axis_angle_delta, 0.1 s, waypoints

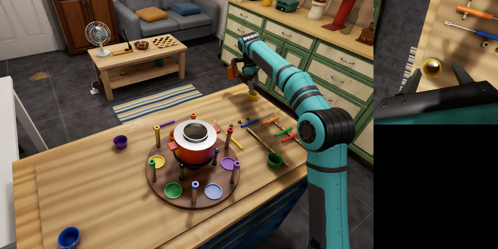R 821 -364 92, -31 -14 -94, -44 90 1, 75. Camera 223 486 726, 59 -43 -68, -57 -82 3

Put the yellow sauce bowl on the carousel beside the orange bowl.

position: 0.5 -1.3 0.0; rotation: -0.13 -0.12 0.98 3.6
